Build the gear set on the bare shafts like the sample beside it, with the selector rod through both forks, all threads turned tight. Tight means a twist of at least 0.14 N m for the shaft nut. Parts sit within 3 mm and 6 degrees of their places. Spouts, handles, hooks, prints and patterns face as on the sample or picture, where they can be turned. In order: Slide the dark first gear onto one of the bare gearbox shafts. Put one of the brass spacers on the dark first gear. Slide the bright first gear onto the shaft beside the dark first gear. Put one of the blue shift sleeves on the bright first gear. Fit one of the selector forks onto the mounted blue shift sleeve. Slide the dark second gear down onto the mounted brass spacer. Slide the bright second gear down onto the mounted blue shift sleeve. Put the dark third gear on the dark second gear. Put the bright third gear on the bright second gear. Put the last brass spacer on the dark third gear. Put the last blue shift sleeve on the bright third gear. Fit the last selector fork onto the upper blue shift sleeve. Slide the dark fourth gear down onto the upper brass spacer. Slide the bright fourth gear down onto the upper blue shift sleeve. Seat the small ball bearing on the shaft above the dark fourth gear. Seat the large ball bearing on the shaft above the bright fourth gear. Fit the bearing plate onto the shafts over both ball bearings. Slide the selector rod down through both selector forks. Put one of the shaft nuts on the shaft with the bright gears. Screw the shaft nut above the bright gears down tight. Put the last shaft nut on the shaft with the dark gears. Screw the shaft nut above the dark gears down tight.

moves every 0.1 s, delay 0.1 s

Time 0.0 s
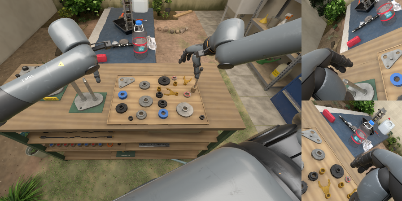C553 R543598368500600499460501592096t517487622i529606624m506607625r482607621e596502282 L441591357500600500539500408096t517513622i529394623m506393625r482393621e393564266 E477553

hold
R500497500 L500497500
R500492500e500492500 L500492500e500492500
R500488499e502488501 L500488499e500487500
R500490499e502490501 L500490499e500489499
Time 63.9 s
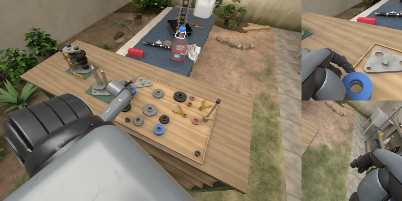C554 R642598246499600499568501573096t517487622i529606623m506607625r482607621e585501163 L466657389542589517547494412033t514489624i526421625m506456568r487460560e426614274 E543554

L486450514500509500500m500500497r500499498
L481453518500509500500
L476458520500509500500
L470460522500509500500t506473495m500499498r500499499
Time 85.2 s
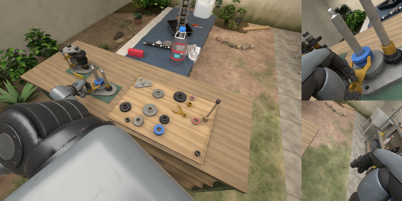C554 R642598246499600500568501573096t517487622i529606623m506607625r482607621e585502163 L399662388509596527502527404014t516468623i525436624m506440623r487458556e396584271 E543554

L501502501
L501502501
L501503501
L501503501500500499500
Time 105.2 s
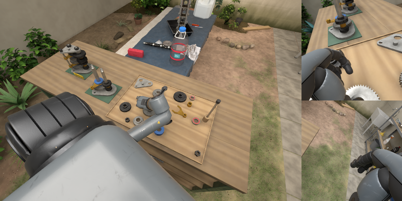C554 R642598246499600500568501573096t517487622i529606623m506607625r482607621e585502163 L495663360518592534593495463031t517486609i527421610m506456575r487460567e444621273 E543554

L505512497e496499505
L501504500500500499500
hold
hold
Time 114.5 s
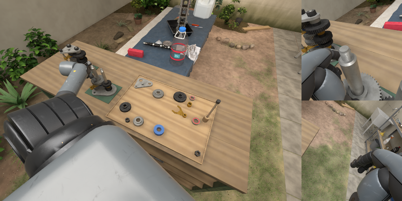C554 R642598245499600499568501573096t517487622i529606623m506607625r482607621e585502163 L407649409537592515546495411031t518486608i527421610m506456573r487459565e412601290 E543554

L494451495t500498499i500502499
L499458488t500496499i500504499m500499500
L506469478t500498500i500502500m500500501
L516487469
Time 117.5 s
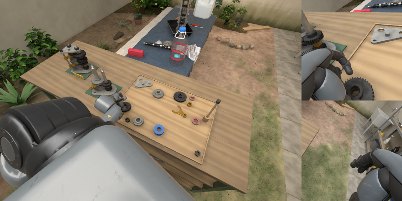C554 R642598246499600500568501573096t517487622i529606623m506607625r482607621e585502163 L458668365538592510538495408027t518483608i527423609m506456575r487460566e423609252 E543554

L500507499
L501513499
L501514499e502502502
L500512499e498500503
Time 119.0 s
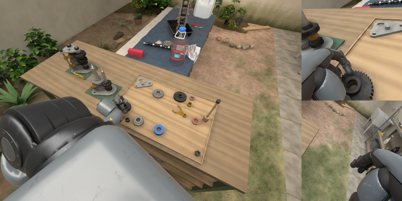C554 R642598246499600500568501573096t517487622i529606623m506607625r482607621e585502163 L458674365538592511538495408027t517484607i527424609m506456575r487460566e424610253 E543554

Lt500489500i499512500
Li500505500
Lt500501499i500504498
Lt501491496i499513493m500500497r500500498
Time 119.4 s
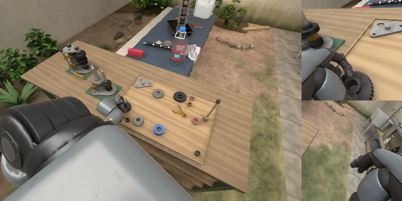C554 R642598246499600500568501573096t517487622i529606623m506607625r482607621e585501163 L458674365538592511538495408014t517475608i526432610m506456575r487460566e424610253 E543554

Lt502482492i498521487r500500497
L500500499t502478492i498522487m500500497
L500490499t503476491i498525486m500500497r500500497
L501478502500499500500t504475490i498526485m500500497r500500497
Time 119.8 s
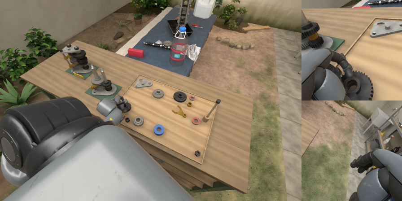C554 R642598246499600500568501573096t517487622i529606623m506607625r482607621e585501163 L458674365538592510538495408014t517476607i526433609m506456572r487460564e424610253 E543554

L506469512501496500500i498526484m500500497
L512465522500492500500t506475488i498525482m500500497r500500497
L516466532500487500500
L517467540500483500500t507475488m500500497r500499497e526519539
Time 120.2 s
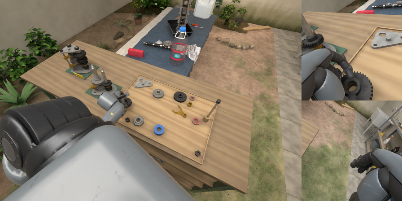C554 R642597246500600500568501573096t517487622i529606623m506607625r482607621e585501163 L461663370537592512544494410013t514475608i526434610m506456568r487460561e425612256 E543554

L513469542500482500500e527516544
L509467543501482501500e527512547
L502465540500482501500i498526482m500499498r500499499
L495462538500482500500
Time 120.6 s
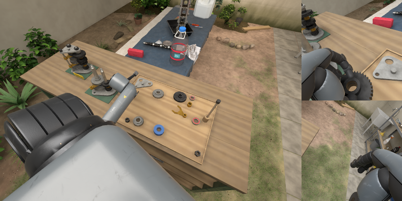C554 R642598245499600499568501573096t517487622i529606623m506607625r482607621e585502163 L466648390531592523569495428013t514475608i526434610m506456565r487459558e440620279 E543554

L487461533501482500500
L479461528501483501500
L470462520500483501500
L463466512500482500500e500491525
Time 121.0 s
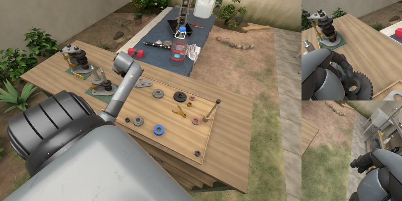C554 R642598245499600499568501573096t517487622i529606623m506607625r482607621e585502163 L460633403525592530584495446014t515475608i526434611m506455564r487458557e445619293 E543554

L458470504500482500500e495492517
L454476497500483501500e493494511
L453483491500483501500e492496504
L456490487500484501500t508475488i498526481r500499499
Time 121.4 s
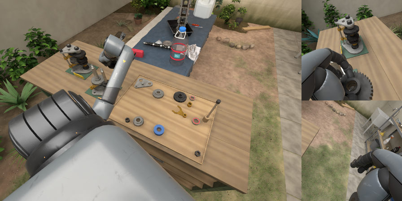C554 R642598245499600499568501573096t517487622i529606623m506607625r482607621e585502163 L442621406516592535596494471014t515475608i526434611m506455564r487458557e444615301 E543554

L467499488500489501500
L479505491500494500500
L489504494
hold
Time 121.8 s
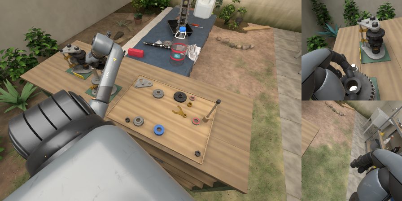C554 R642598245499600499568501573096t517487622i529606623m506607625r482607621e585502163 L426620402510592537599494489014t517475608i526434611m506455564r486457556e442615299 E543554

hold
L501499500
L501500499
L500505498501500501500
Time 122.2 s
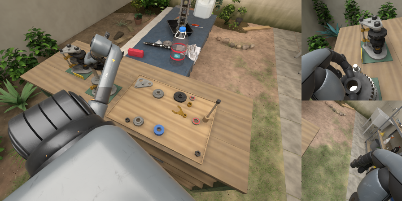C554 R642598245499600499568501573096t517487622i529606623m506607625r482607621e585502163 L426621401509592537599495489014t517475608i526434611m506455564r486457556e441615299 E543554

L499511498
L499514498
L499514499
L500514499
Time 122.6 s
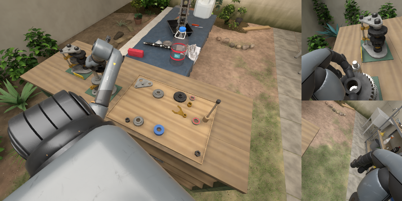C554 R642598245499600499568501573096t517487622i529606623m506607625r482607621e585502163 L426625401509592538599496488014t517475608i526434611m506455564r486457556e442616296 E543554

L500515499e498502494
L500521499e498502493
L499530499e500503491
L499535499e502503490
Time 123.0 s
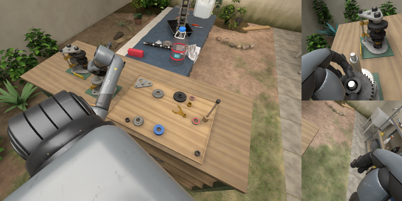C554 R642598246499600500568501573096t517487622i529606623m506607625r482607621e585502163 L425633401509592538599496488014t517475608i526434611m506455564r486457556e441617294 E543554

L500537499e502503491
L500528499
L499517499
L500510499
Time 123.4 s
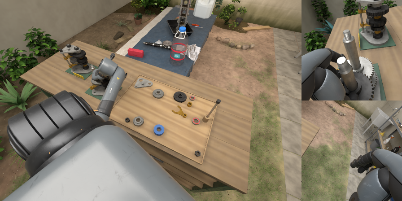C554 R642598245499600499568501573096t517487622i529606623m506607625r482607621e585502163 L426648401509592538599496488014t517475608i526434610m506455564r486457556e442618290 E543554

L500508499
hold
L499504499
hold
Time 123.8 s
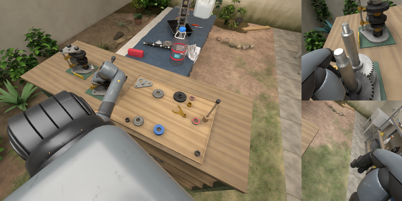C554 R642598246499600500568501573096t517487622i529606623m506607625r482607621e585502163 L425651402508592539599496488014t517475608i526434610m506455564r486457556e443619290 E543554

hold
Lt503487495i499515492
Lt499500500i500501500
L499503500t500501500i500499500
L499502500t500502500i500498500
Lt500503500i500498500
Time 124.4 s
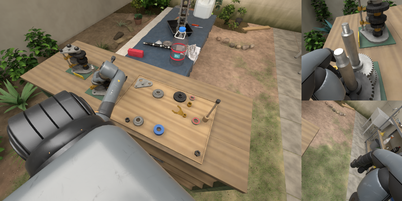C554 R642598246499600500568501573096t517487622i529606623m506607625r482607621e585502163 L425651402508592539599496488016t517476608i526433611m506455564r486457556e442619290 E543554

L500501500t500503500i500498500
Lt500509501i501490499m500501504r500502504
L500498499t500510501i501488499m500500506r500503506
L500490497t500509500i501489498m500500506r500502507
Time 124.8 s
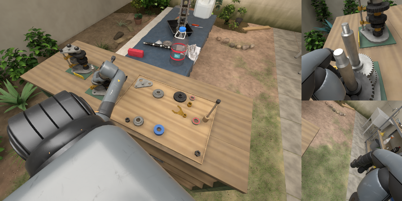C554 R642598246499600500568501573096t517487622i529606623m506607625r482607621e585502163 L425651401508592538599496488025t518483608i526427610m506456566r487458558e443619290 E543554

L499479495t500502499i500498499m500500506r500501506
L499464492t500497499i500502500m500501505r500500504
L500453490t500498500i500501501m500501504r500500503e494498503
L504449489i500500501e495497505
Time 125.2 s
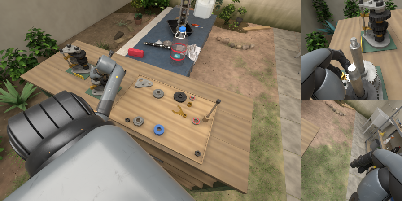C554 R642598246499600499568501573096t517487622i529606623m506607625r482607621e585502163 L425639398509592538599496489030t518486608i527422609m506456573r487460565e442619289 E543554

L511456488499501500500e499498505
L527474486500506500500
L544494485500512500500
L552506485499514500500
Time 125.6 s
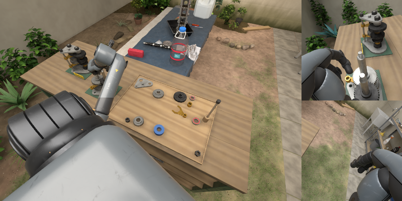C554 R642598245499600499568501573096t517487622i529606623m506607625r482607621e585502163 L434624392511592538598496482030t517486609i527421610m506457574r487460566e442618289 E543554

L552511488500514500500e507505485
L551514491500514499500e505503487
L551516494500514499500e507503490
L551517496500514500500e505502494
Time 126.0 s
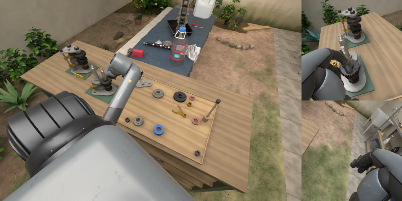C554 R642598246499600500568501573096t517487622i529606623m506607625r482607621e585502163 L457629387519592535592496461030t517486609i527421610m506457574r487460566e445621283 E543554

L551519498499514500500e501500499
L550520500499515499500e502500502
L550522502500515499500e506501504
L548524504500514499500e508501506
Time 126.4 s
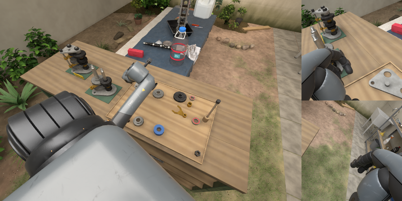C554 R642598246499600500568501573096t517487622i529606623m506607625r482607621e585502163 L483639387526592528580496440030t517486609i527421610m506457574r487460566e448621283 E543554

L547525506500514499500
L545528507500514499500
L542531509500514499500
L536536510500514500500
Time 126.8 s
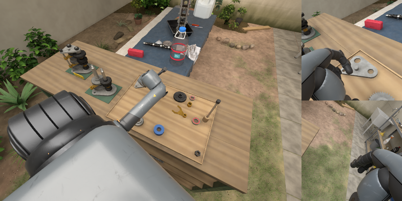C554 R642598246499600500568501573096t517487622i529606623m506607625r482607621e585502163 L501650389531592523567495426030t517486609i527421610m506457574r487460566e451622285 E543554

L528539510500513500500
L517533507500509499500
L507525503501504499500e499499504
L501514501
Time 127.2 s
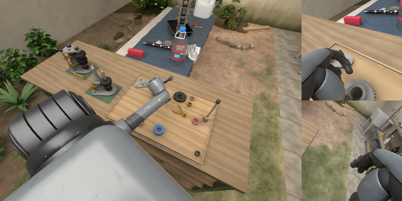C554 R642598246499600500568501573096t517487622i529606623m506607625r482607621e585502163 L512665392534592517555495416030t517486609i527421610m506457574r487460566e455621290 E543554

hold
hold
hold
L499507501499501500500
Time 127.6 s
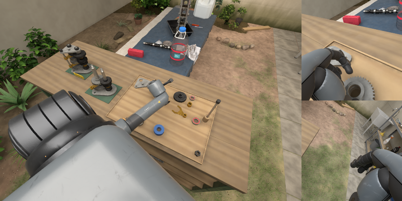C554 R642598246499600500568501573096t517487622i529606623m506607625r482607621e585502163 L512667393535592518554496416030t517486609i527421610m506457574r487460566e455621290 E543554

L498514501
L499514501
L500511500
L500508500
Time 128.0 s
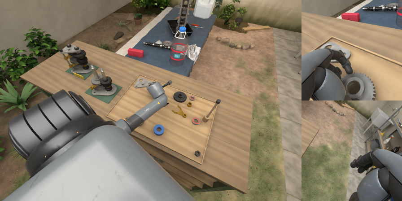C554 R642598246499600500568501573096t517487622i529606623m506607625r482607621e585502163 L512672393535592517554495416030t517486609i527421610m506457574r487460566e455621291 E543554

L500506500
L500503500
hold
hold
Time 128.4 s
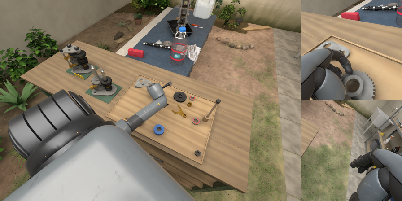C554 R642598246499600500568501573096t517487622i529606623m506607625r482607621e585502163 L512674393535592517554495416030t518486608i527421609m506457574r487460566e455621291 E543554

Lt500497500i500503500
Lt499492499i499509499
Lt500488499i499512499
Lt499489500i499511500
L499502500t500498500i500503499
Lt501489496i499512494m500500498r500500498
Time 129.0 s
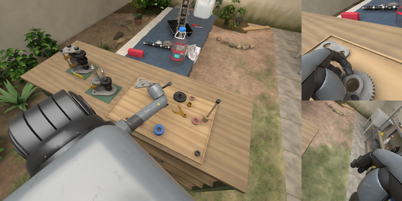C554 R642598246499600500568501573096t517487622i529606623m506607625r482607621e585502163 L512674393535592517554495416020t517479608i526429610m506457574r487460566e455621291 E543554

Lt503479492i499520488m500500497r500500497
Lt503476492i498522488m500500497
L499500500t503474491i498524487m500500497r500500497
L499491500m500500497r500500497
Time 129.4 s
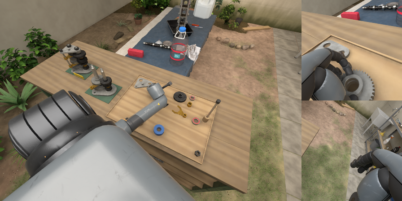C554 R642598246499600500568501573096t517487622i529606623m506607625r482607621e585502163 L512674393535592517554495416019t517479607i526429608m506457572r487460564e455621291 E543554

L498480501i498525487m500500497
L494470508501502499500t506474490m500500497r500500497
L486465515501504500500
L476466523500508500500m500500497r500499497e479492516
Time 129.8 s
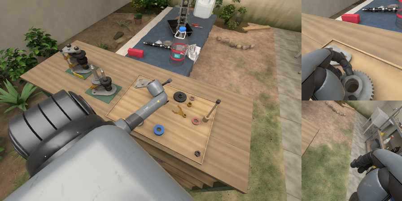C554 R642598245499600499568501573096t517487622i529606623m506607625r482607621e585502163 L510668394535592516553495415019t514478608i526429609m506456568r487460561e454621291 E543554

L468471527500511500500e473488520
L463474527500511500500e470486518
L461473526500511499500i498525485m500499498r500499499
L459474523500512499500
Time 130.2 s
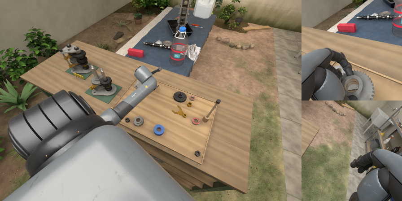C554 R642598245499600499568501573096t517487622i529606623m506607625r482607621e585502163 L496654406537592510538495408019t515478608i526430610m506456565r487459558e440614300 E543554

L458474520501512500500
L457474517501511500500
L456475515500511500500
L456476513500511500500
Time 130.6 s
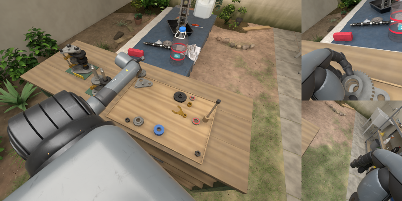C554 R642598245499600499568501573096t517487622i529606623m506607625r482607621e585502163 L479644414539592504523495403019t515478608i526430609m506455564r487458557e430608304 E543554

L454475512500511500500
L454475508500511500500
L455476505500511500500
L454477503500509500500t508474489r500499499
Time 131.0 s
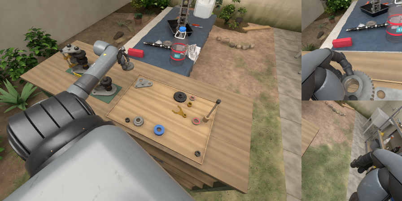C554 R642598245499600499568501573096t517487622i529606623m506607625r482607621e585502163 L460634419539592497505495400019t515478608i526430609m506455564r487458557e419598308 E543554

L454478501500506500500
L453479497500503500500
L453480494
L452482491
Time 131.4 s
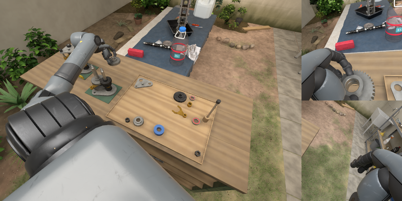C554 R642598245499600499568501573096t517487622i529606623m506607625r482607621e585502163 L439625419539592493495495400020t517479608i526429609m506455564r486457556e413590308 E543554

L453484488
L455488486
L460493484
L470500486
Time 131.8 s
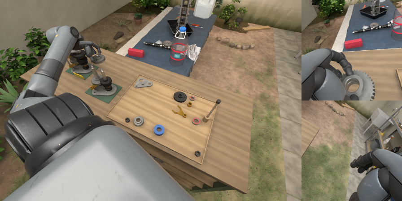C554 R642598245499600499568501573096t517487622i529606623m506607625r482607621e585502163 L419619415539592493495495400020t517479608i526429609m506455564r486457556e407586305 E543554

L481505489
L492504494
hold
hold
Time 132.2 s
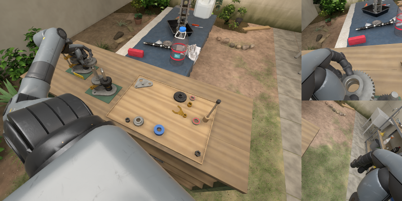C554 R642598245499600499568501573096t517487622i529606623m506607625r482607621e585502163 L409621410539592493495495400020t517479608i526429609m506455564r486457556e405586302 E543554

hold
hold
hold
L501497499
hold
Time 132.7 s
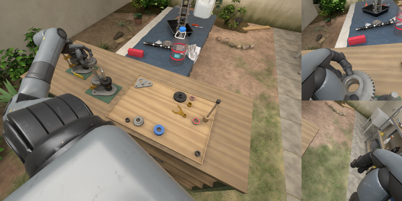C554 R642598245499600499568501573096t517487622i529606623m506607625r482607621e585502163 L409621410539592493495495400020t517479608i526429609m506455564r486457556e405586302 E543554

hold
hold
L501505499e499500498
L501512499501500500500e500502497
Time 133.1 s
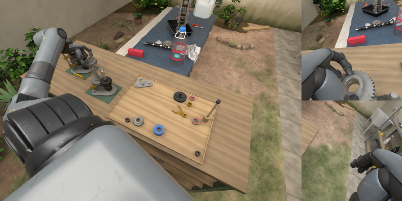C554 R642598245499600499568501573096t517487622i529606623m506607625r482607621e585502163 L409621410539592493495495400020t517479608i526429609m506455564r486457556e405586302 E543554

L501514499
L501514499
L500514499
L500514499
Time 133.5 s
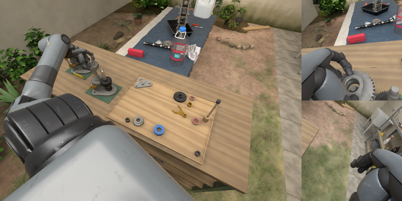C554 R642598245499600499568501573096t517487622i529606623m506607625r482607621e585502163 L410628410539592494495495400020t517479608i526429609m506455564r486457556e406587301 E543554

L500520499500500501500
L501528499
L501535499
L501536499
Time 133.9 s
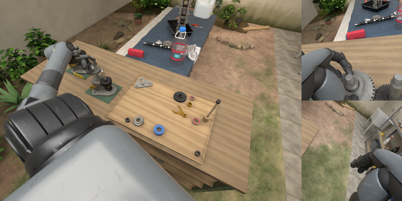C554 R642598245499600499568501573096t517487622i529606623m506607625r482607621e585502163 L410639410538592494495495400019t517479608i526429609m506455564r486457556e408590302 E543554

L501528499
L501518498
L501510498
L501507498
